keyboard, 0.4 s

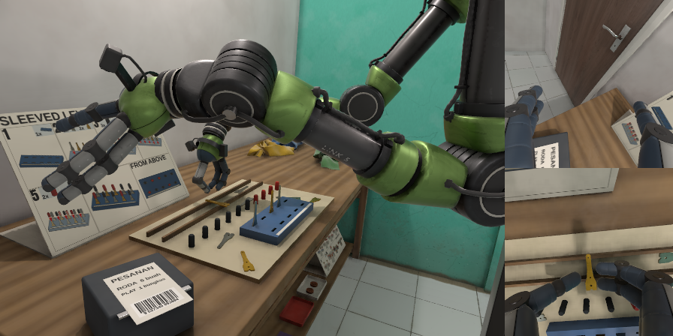R -99 312 878, 0 100 0, 47 0 88, 19, tips 0 -19 130, 12 17 130, -12 18 131. L -229 104 422, -84 50 -19, -39 -32 86, 126, tips 0 75 145, 12 -74 147, -12 -74 147. Base. Camera 364, 1 27 96, 100 -4 0

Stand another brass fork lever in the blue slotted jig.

R> f20 x1
